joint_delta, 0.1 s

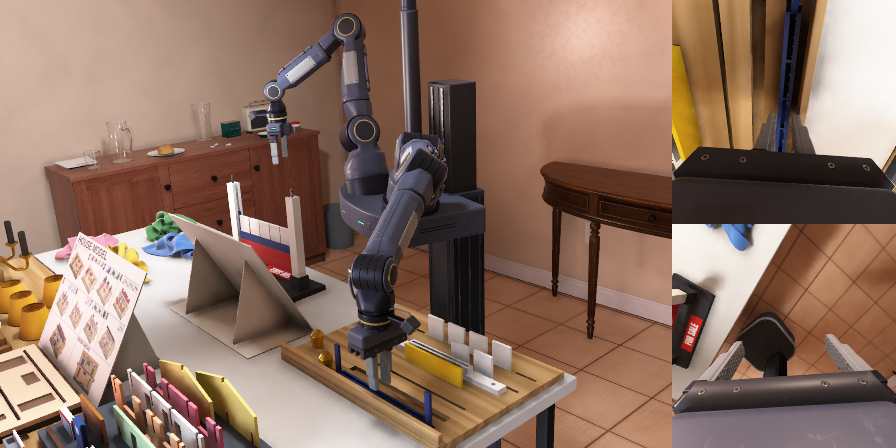R joints 4 -6 -30 119 -24 56 10, 269 -410 298, 0 0 -100, -52 -85 0, 110. L joints 62 68 26 33 141 -67 63, 417 706 59, 0 0 -100, 95 30 0, 20. Torso joints 586. Base. Camera 865 1778 737, -32 -90 -29, -93 35 -7

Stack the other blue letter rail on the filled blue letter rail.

L503497499515499510506500 B500500500
